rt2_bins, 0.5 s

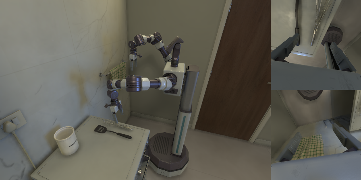R 447 3 1266, 0 0 -100, 0 100 0, 104. L 425 433 967, -18 0 -98, 2 -100 0, 104. Camera 15 1168 1683, 30 -83 -48, -94 -33 -1

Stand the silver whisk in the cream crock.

0 128 128 107 128 128 128 0 128 128 107 128 128 128 0
